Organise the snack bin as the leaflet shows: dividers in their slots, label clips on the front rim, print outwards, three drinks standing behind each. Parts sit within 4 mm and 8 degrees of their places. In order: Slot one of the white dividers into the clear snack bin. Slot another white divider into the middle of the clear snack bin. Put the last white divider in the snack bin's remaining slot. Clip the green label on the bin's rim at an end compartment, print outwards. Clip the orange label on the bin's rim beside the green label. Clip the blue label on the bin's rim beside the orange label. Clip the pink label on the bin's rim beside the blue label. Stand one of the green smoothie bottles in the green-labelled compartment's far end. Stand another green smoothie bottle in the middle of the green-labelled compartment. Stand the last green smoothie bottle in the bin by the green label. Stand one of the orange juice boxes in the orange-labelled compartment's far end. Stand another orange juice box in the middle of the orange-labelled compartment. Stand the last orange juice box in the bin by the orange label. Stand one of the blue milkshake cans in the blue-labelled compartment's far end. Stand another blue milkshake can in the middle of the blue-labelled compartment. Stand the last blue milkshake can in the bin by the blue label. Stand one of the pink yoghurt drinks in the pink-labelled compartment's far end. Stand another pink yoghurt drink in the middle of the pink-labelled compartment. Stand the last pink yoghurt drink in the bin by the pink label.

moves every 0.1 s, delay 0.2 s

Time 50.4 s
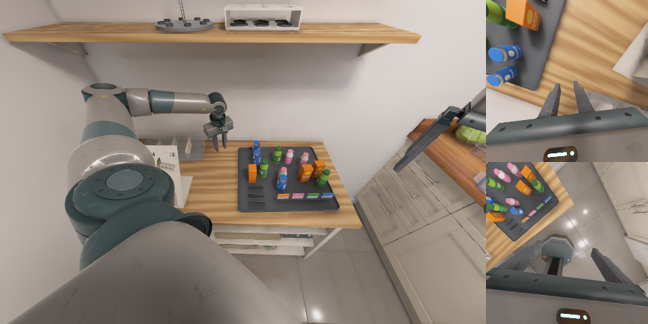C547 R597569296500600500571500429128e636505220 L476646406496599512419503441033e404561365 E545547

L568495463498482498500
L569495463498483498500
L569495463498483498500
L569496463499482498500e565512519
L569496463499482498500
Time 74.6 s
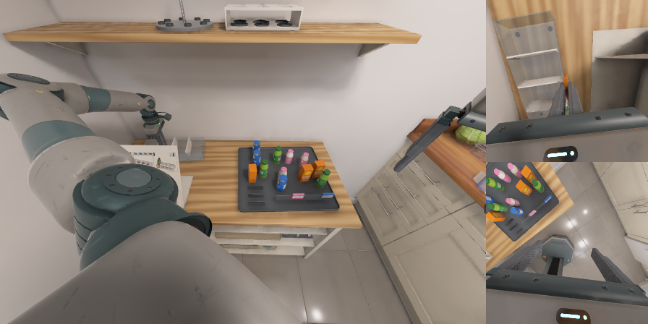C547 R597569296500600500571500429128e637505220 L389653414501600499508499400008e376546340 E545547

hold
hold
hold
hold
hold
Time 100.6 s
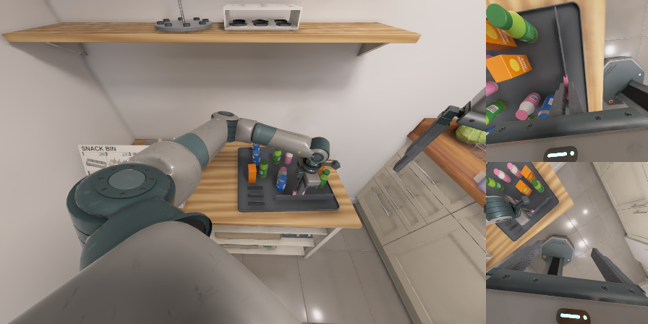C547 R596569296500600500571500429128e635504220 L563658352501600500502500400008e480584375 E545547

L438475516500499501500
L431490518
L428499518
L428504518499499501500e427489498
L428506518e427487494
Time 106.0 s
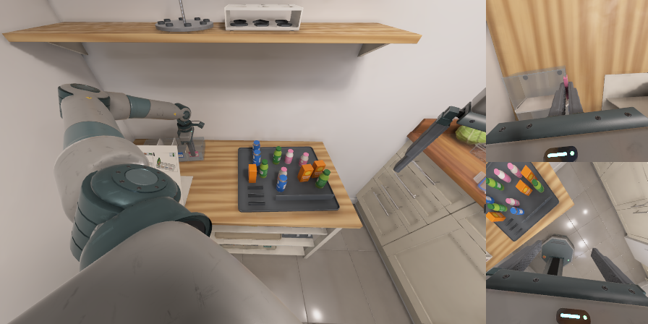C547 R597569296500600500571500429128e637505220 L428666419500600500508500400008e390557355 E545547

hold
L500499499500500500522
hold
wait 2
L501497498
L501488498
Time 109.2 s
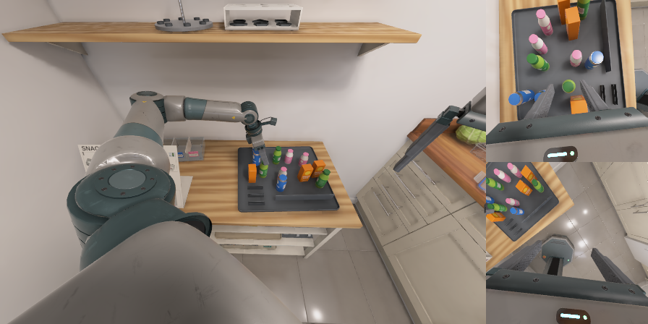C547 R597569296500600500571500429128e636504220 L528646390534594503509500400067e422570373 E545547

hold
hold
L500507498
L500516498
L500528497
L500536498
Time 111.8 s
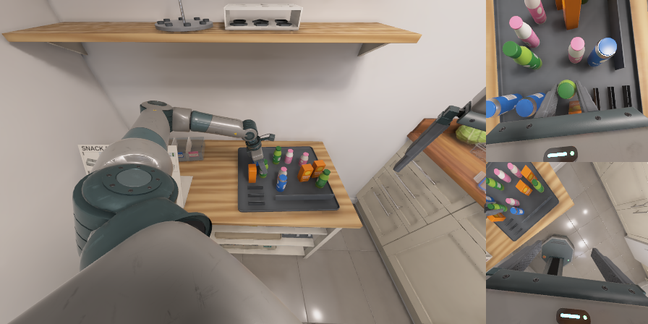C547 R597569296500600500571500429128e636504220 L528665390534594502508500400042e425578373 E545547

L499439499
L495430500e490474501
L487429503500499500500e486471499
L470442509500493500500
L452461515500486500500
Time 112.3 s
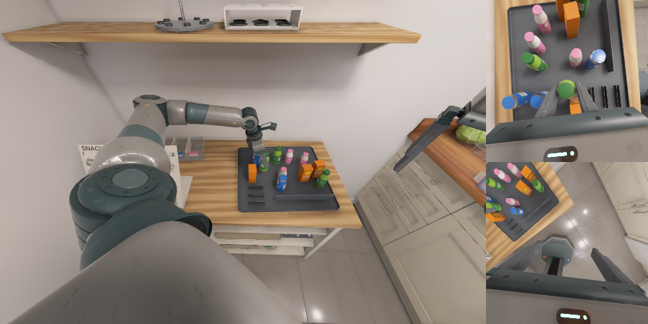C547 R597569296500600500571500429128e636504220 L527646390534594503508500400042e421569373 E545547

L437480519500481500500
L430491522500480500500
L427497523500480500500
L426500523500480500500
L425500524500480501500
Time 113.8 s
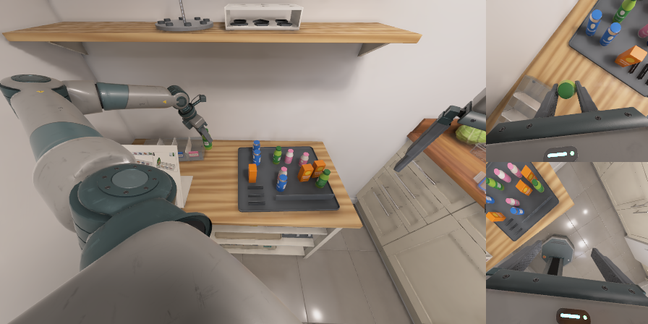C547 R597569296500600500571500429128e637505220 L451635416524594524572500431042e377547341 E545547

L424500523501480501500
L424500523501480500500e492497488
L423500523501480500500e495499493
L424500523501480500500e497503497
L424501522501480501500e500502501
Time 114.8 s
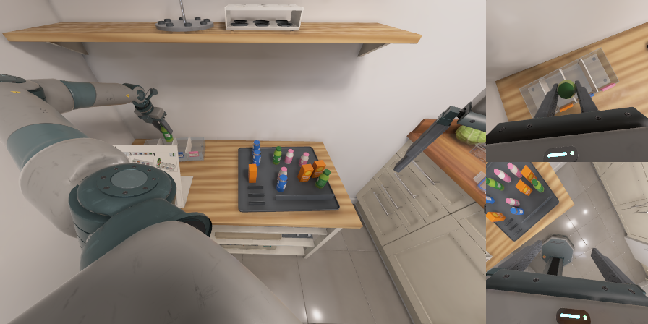C547 R597569296500600500571500429128e637505220 L391637435508594533598499479042e372544334 E545547

L432507519501481501500
L450514514501486501500
L469518508
L486515503
L495508500
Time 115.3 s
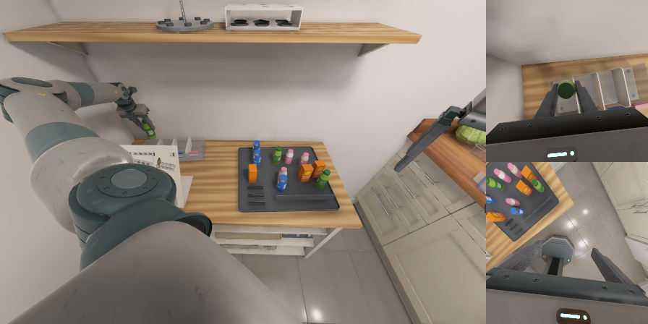C547 R597569296500600500571500429128e637505220 L363640443499594534600499505042e377549341 E545547

hold
hold
hold
hold
L501509499
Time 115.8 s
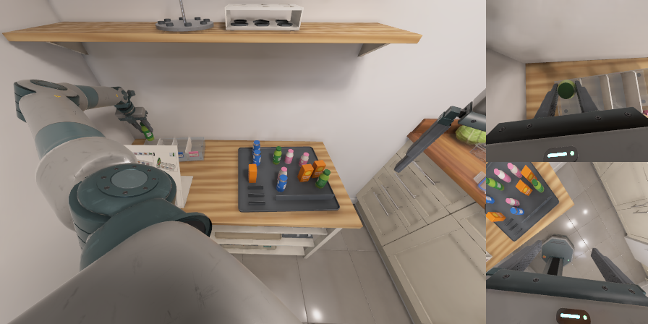C547 R597569296500600500571500429128e637505220 L359644445497594534600500508042e379551343 E545547

L501520500
L501532499
L500538499500500500500
L500538499
L499534498
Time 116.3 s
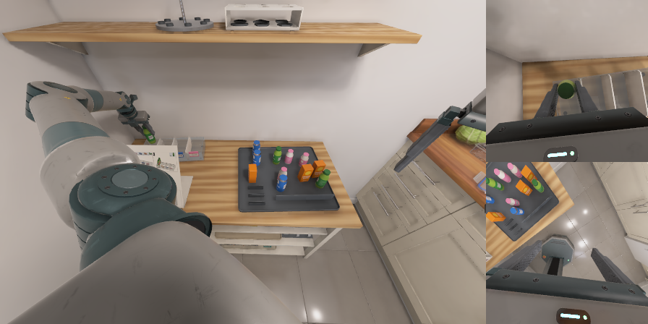C547 R597569296500600500571500429128e637505220 L360651445498594534600500508042e381553346 E545547

L499526498
L499518498
hold
hold
L500500498
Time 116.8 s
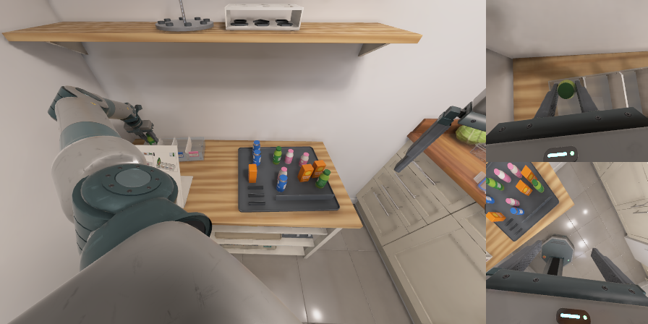C547 R597569296500600500571500429128e637505220 L359664445498594534600500508042e387559352 E545547

hold
hold
L501498498
hold
hold
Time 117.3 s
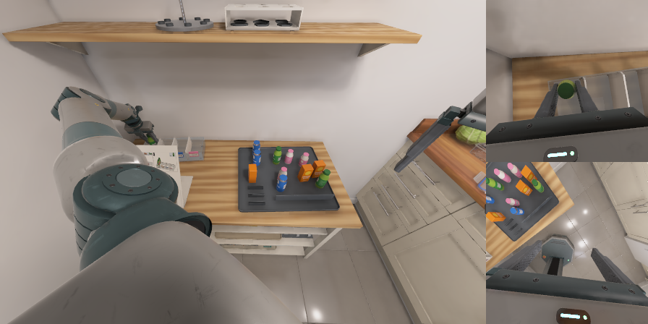C547 R597569296500600500571500429128e637505220 L359665445497594534600500508042e388559352 E545547

hold
L501499498500500500514
L501499498500500500510
hold
L500498499
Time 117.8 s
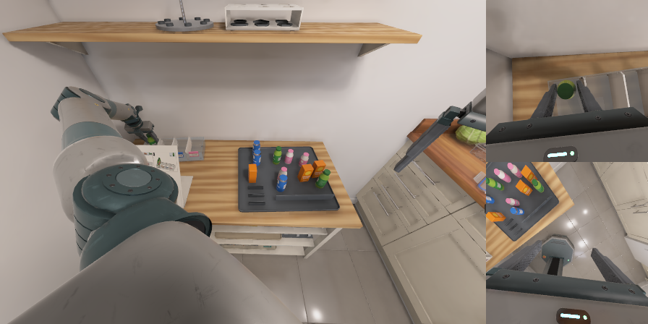C547 R597569296500600500571500429128e637505220 L359665445497594534600500508056e388559352 E545547

L500496498
L501487498
L501474498
L501455498
L503442498
L514440496e476480475
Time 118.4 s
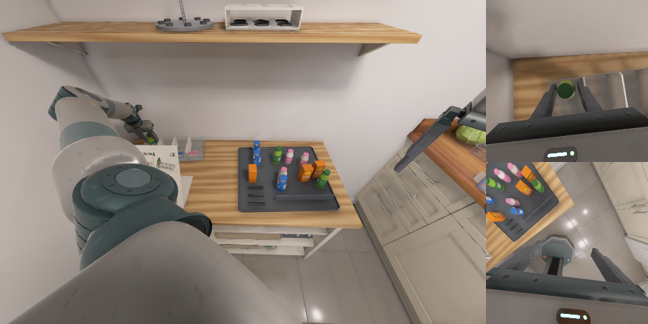C547 R597569296500600500571500429128e637505220 L359661445497594534600500508052e385556349 E545547

L529447493499500500500e480483476
L548464491
L562479489499500500500
L571491488498500500500
L575496487
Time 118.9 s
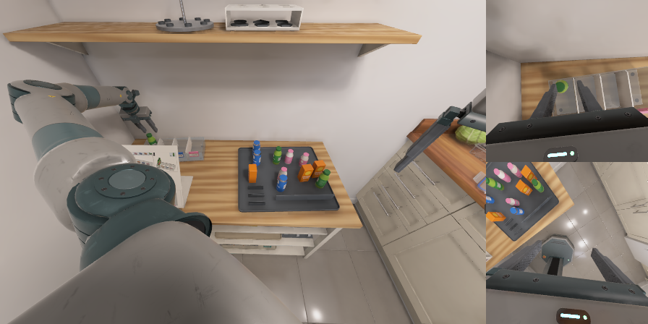C547 R597569296500600500571500429128e637505220 L369642443497594533600500508052e377549341 E545547

L576497486498500499500
L577498486498500499500
L577498486498500499500
L577498486498500499507
L577498486498500499500
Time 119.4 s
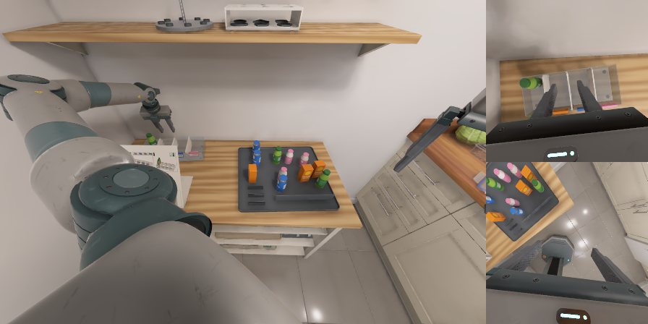C547 R597569296500600500571500429128e637505220 L399641439497595531600500509052e378547342 E545547

L577498486
L576499486498500499500
L576499486498501500500
L576498486497501500500
L577498486
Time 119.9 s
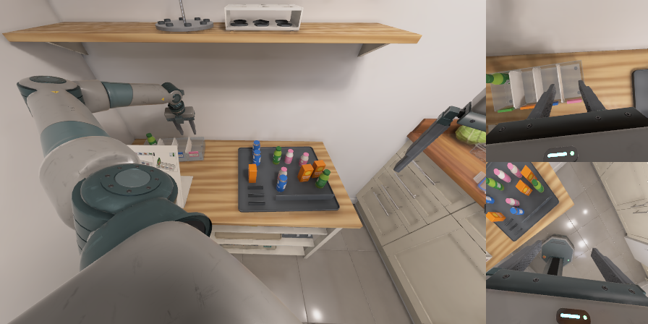C547 R597569296500600500571500429128e637505220 L426640435498596529600500509059e382550347 E545547

L576498486498500500500
L577498486498500499500
L576498486e543517532
L577498486498500499500
L576498486498500500500
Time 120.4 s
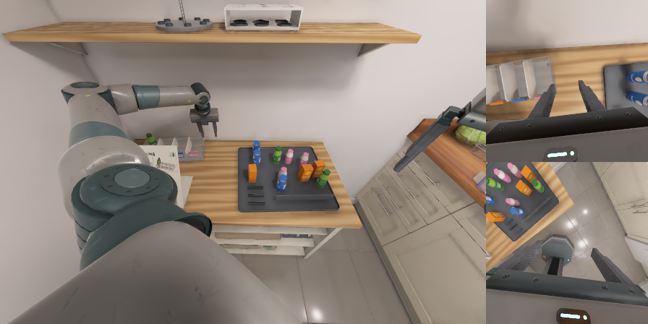C547 R597569296500600500571500429128e636505220 L459640429498597525600500508059e397559361 E545547

L577497486
L577498486498500500500
L577498486
L576498486498500500500
L576498486
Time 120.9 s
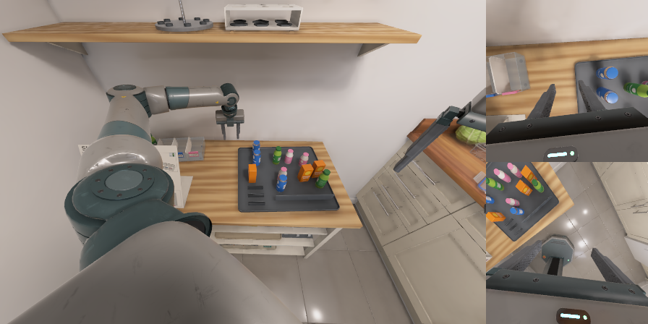C547 R597569296500600500571500429128e636504220 L490640424498597522600500508059e418565372 E545547

L576498486498500500500
L576498485
L576498485498500499500e571508512
L576498485e571507508
L574501486499500499500e572505505
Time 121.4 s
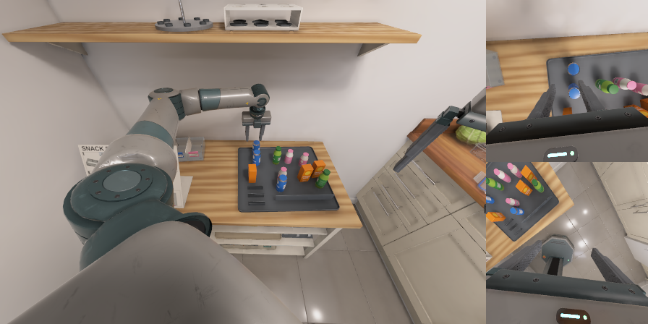C547 R597569296500600500571500429128e636504220 L520640420498598519600501509059e443570379 E545547

L568505487499500500500
L550513490499500500500
L531517493
L514516496
hold
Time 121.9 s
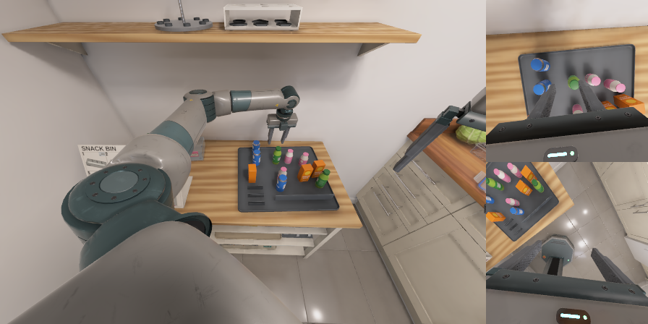C547 R597569296500600500571500429128e636504220 L544642416498598517600501509059e464572380 E545547

hold
hold
hold
L500507500
L500516501
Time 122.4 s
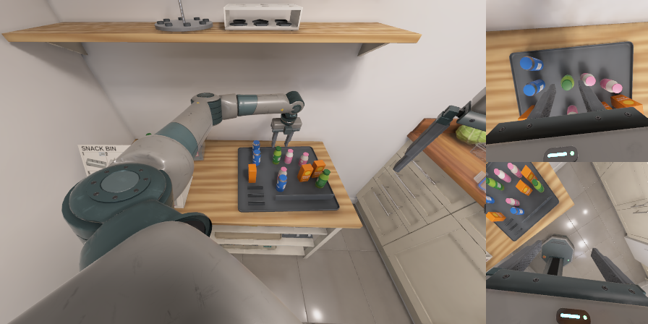C547 R596569296500600500571500429128e636504220 L548646415498599517600500509059e467574380 E545547

L500528501
L500536500
L500537499
L499534498
L500527498501500499500
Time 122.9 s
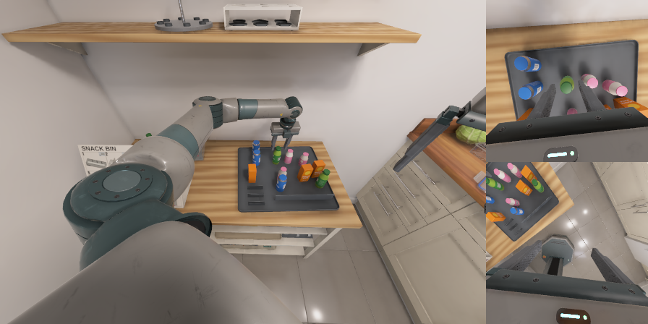C547 R597569296500600500571500429128e636504220 L548653416498599517600500509059e468577379 E545547

L499521499
L500513499
hold
hold
L499499499500500500460
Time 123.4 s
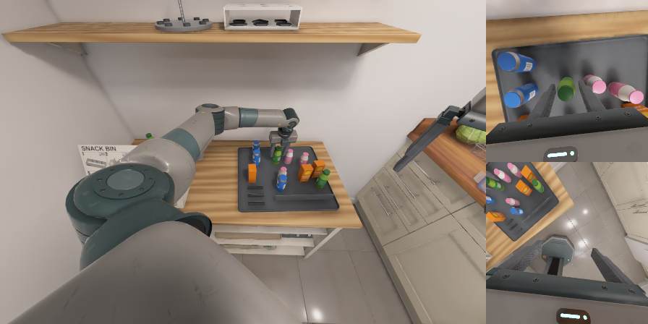C547 R597569296500600500571500429128e636504220 L548665416499598517600500509059e469583377 E545547

L499498498500500500460
L499498498500500500460
L500499498500500500490
L500498499500500500490
L500498499500500500490
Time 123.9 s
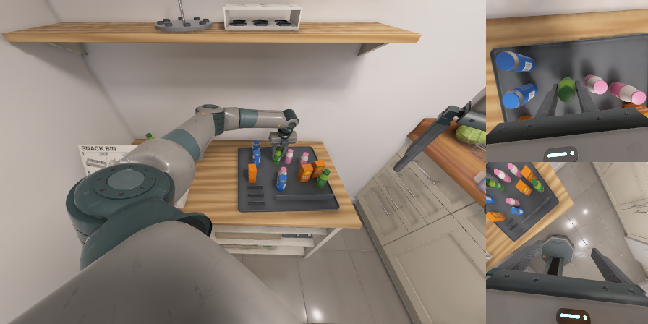C547 R597569296500600500571500429128e636504220 L548665415499599517600500509042e469583377 E545547

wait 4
L500487499
L500474499
L499456499
L496442498
L487434499
L475433500
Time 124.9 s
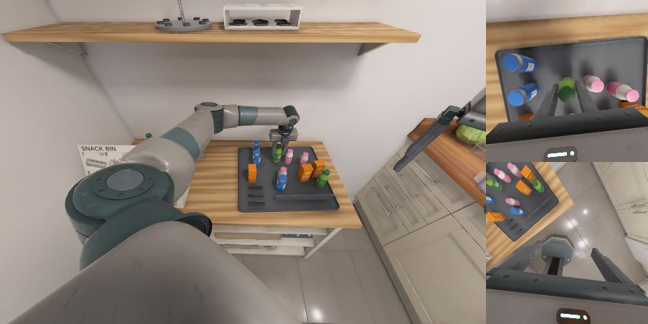C547 R596569296500600500571500429128e636504220 L548657416499598517600500509042e467578378 E545547

L458443503
L445456504
L434472505
L428485505
L425493505e436489491
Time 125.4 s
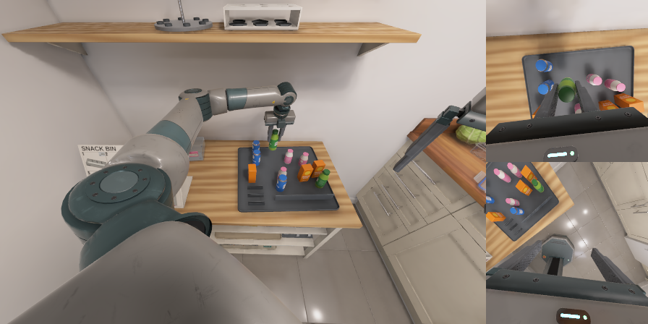C547 R596569296500600500571500429128e635504220 L537636417499598518600499508042e456570380 E545547

L424497505e435489487
L424498505
L425498505
L425498505
L425498505
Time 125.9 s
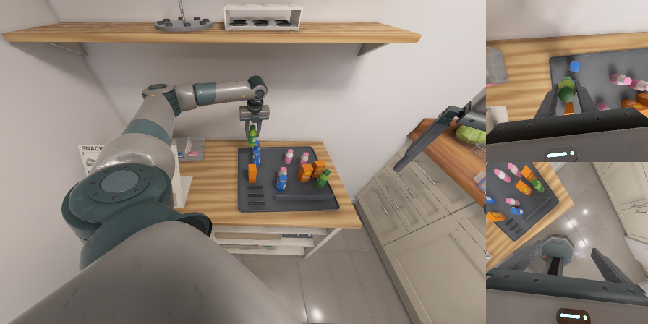C547 R597569296500600500571500429128e636504220 L508633419499598518600499508042e429565376 E545547

L424498505
L424498505
L424498505
L424498505
L424498506
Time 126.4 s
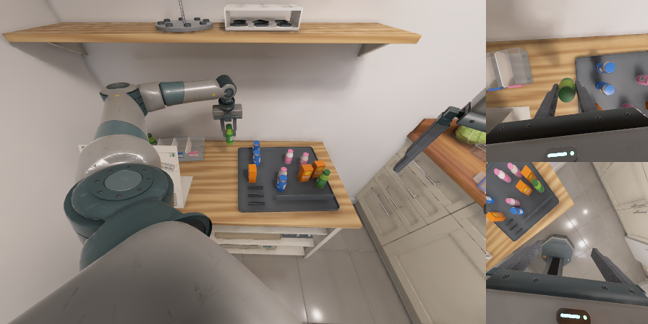C547 R597569296500600500571500429128e636505220 L479633422499598517600500508042e406561367 E545547

L425498505
L425498505
L425498505
L424498506
L424497506e475490475
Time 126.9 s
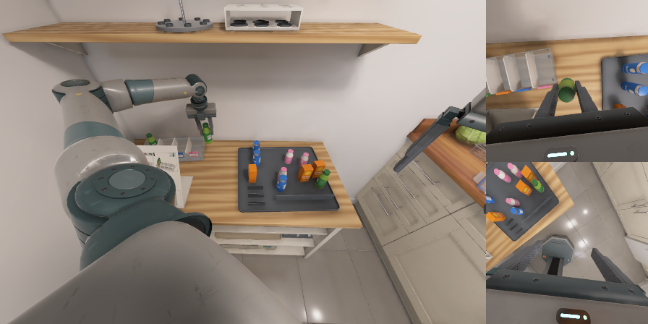C547 R597569296500600500571500429128e637505220 L449633425499599517600500508042e389554354 E545547

L424497505
L424497505
L424498505
L424498505
L425498506
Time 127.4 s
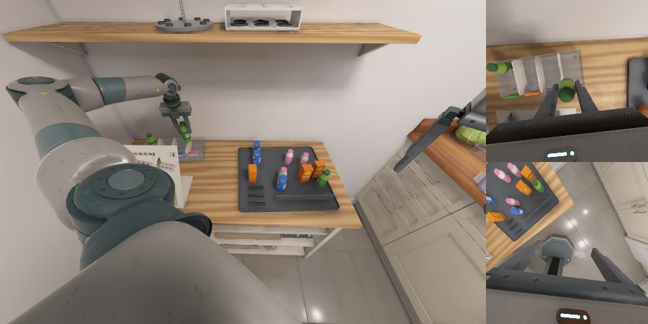C547 R597569296500600500571500429128e637505220 L416633428499599517600499508042e377548341 E545547

L424498505
L425498505
L424498505
L427498505e500507502
L431498505
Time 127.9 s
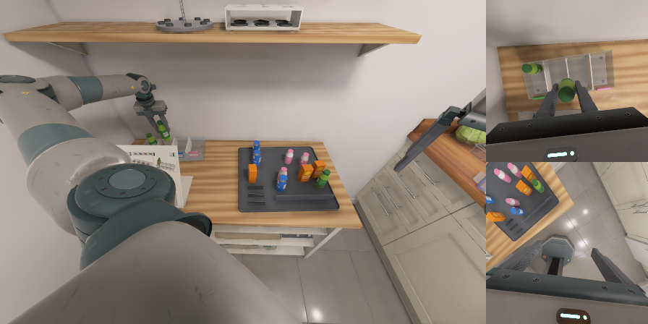C547 R597569296500600500571500429128e637505220 L386633430499599517600499508042e374546337 E545547

L443498504
L457498502
L474497501
hold
hold
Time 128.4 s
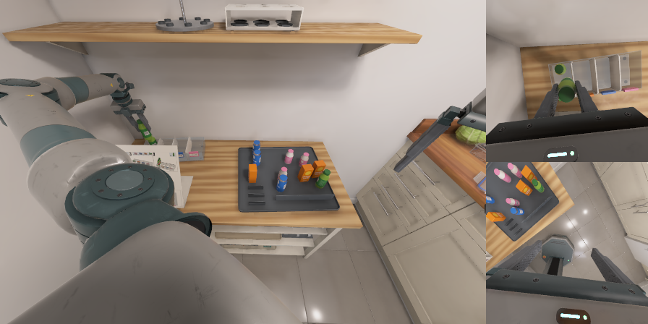C547 R597569296500600500571500429128e637505220 L364633432499599517600499508042e375548338 E545547

hold
hold
L500507499
L500517499
L500529499
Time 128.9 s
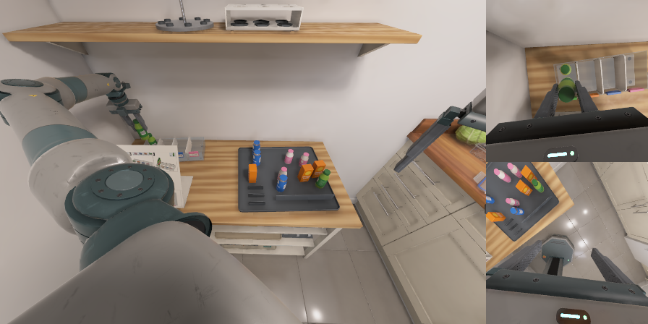C547 R597569296500600500571500429128e637505220 L361634433499598517600500509042e375548339 E545547

L499536498
L499539498
L499541498
L500541498
L500540498
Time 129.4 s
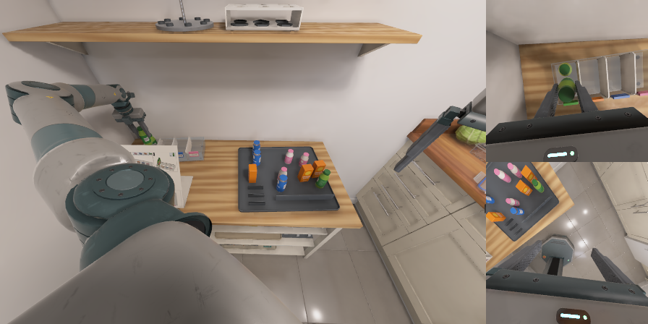C547 R597569296500600500571500429128e637505220 L361646433499598517600500508042e377551341 E545547

L500535498
L500528498
L499521498
L500515498
hold
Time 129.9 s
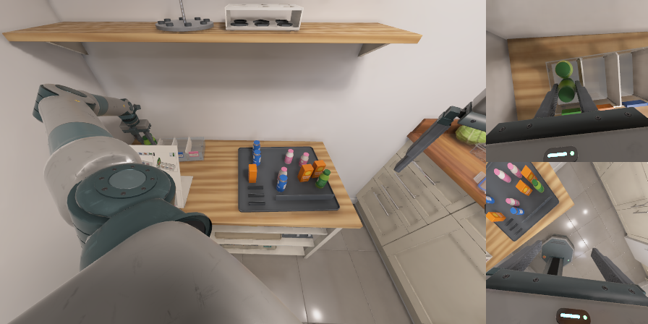C547 R597569296500600500571500429128e637505220 L361662433499598517600500509042e383556348 E545547

L500503498
hold
hold
hold
L500498499500500500514
L500498499500500500510
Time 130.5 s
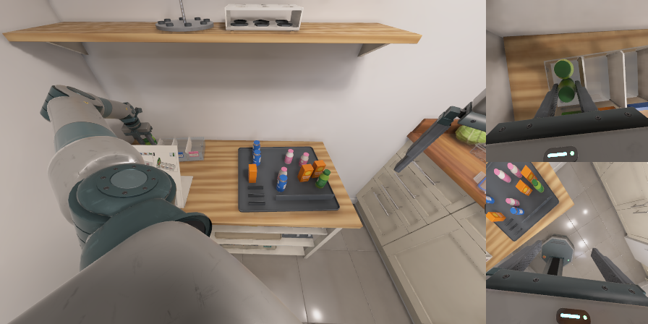C547 R597569296500600500571500429128e637505220 L360665433499598517600500509042e385557350 E545547

hold
hold
L501497498
L501488498
L501475498
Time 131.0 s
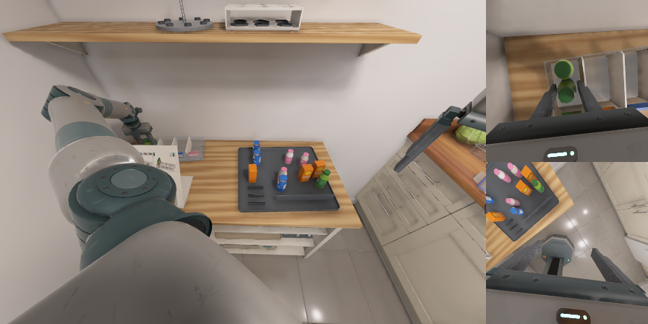C547 R597569296500600500571500429128e637505220 L360665433499598517600500509052e385557350 E545547

L501457498
L503443497e479485478
L513440495e479484475
L526446492e480485475
L544463488
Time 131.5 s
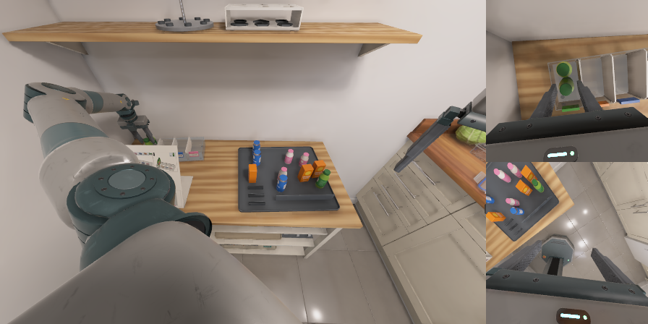C547 R597569296500600500571500429128e637505220 L362650432499598517600500508052e378552343 E545547

L559479484
L568491482
L572496480
L574498480
L574498479e502500503
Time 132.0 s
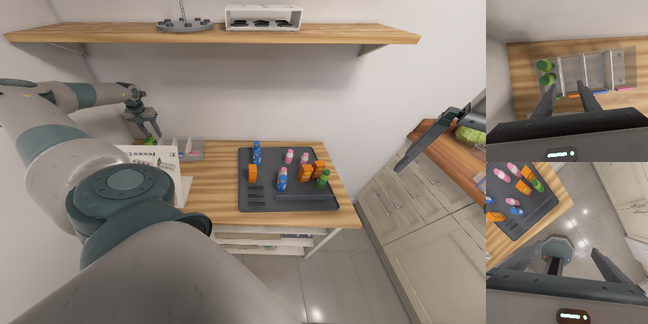C547 R597569296500600500571500429128e637505220 L380641428498598518600501509052e373547336 E545547

L574498480
L574498480
L574498480
L574499480500501499515
L574499480
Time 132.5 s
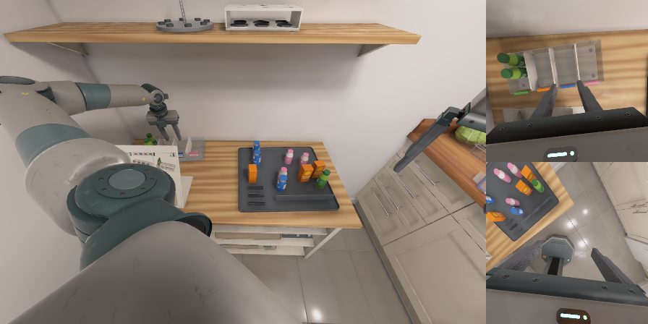C547 R597569296500600500571500429128e637505220 L409641421498598518600500509052e374546337 E545547

L573499480
L574498480
L574498480
L573498480
L573498480
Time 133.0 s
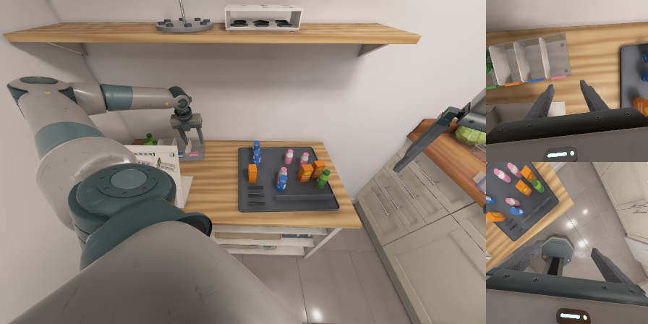C547 R597569296500600500571500429128e637505220 L439641414499598518600500508067e379549344 E545547

L573499480
L573498480
L574499480
L574498480500500500500e549520535
L574498480
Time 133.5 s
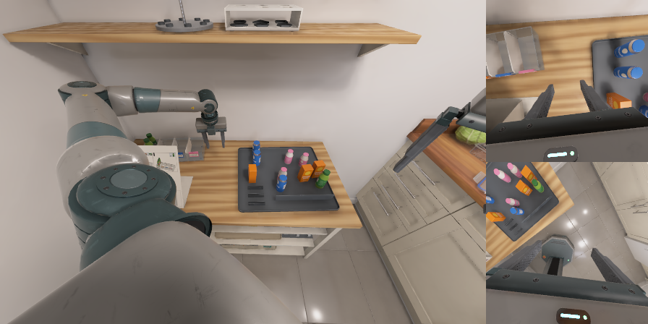C547 R597569296500600500571500429128e636505220 L468641407499598518600500508067e392556357 E545547

L573498480
L573498480
L573498480
L574498480e567516525
L574498480e569514522
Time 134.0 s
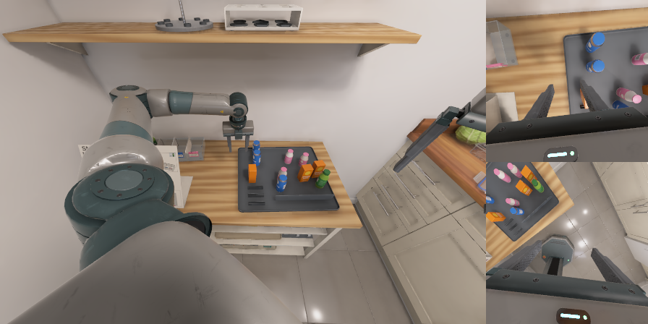C547 R597569296500600500571500429128e636505220 L497640399499598517600500508067e412564370 E545547

L574498480e572512519
L573498480e573512515
L573498480e574511511
L573498480e575509507
L573498480
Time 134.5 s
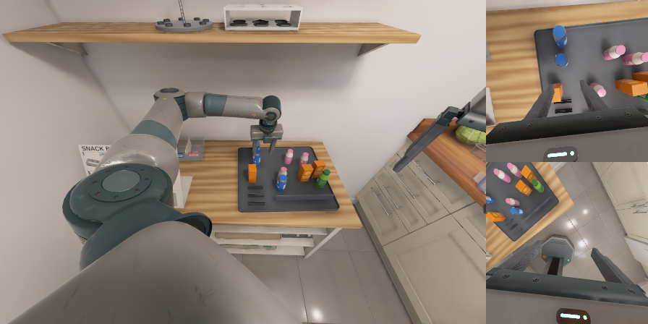C547 R597569296500600500571500429128e636504220 L529640392498599517600500508067e444570379 E545547

L573498480
L574498480
L574498480
L573498480
L573498480
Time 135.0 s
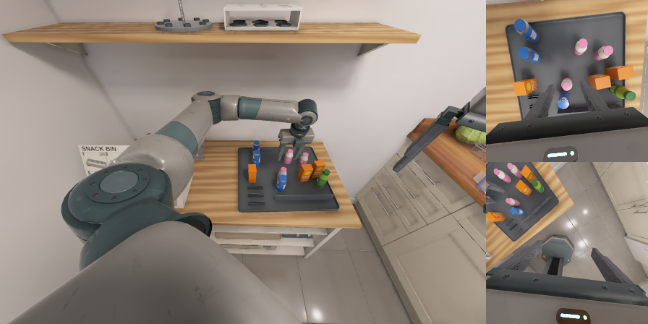C547 R597569296500600500571500429128e636504220 L558640384498599517600500508067e474573379 E545547

L573498480
L573499480
L570502481
L564506482
L547513487
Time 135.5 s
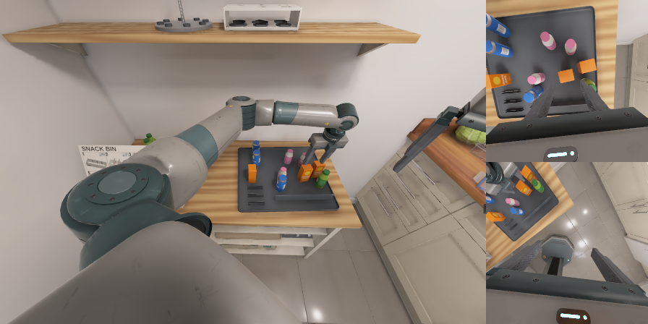C547 R596569296500600500571500429128e635504220 L584640378498599517600501508067e497574373 E545547

L529518491
L512516496
hold
L500503500
hold
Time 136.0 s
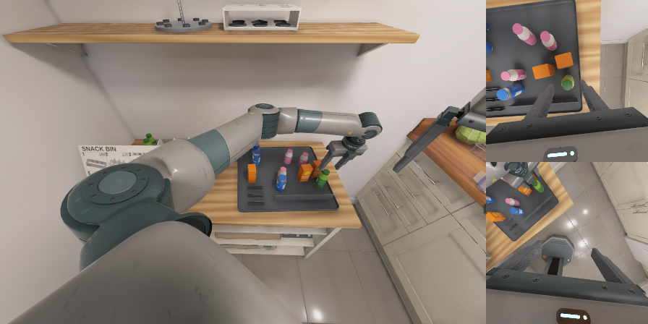C547 R596569296500600500571500429128e635504220 L599646374498599517600500508067e515576364 E545547

hold
hold
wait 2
L498499500
hold
L498499500
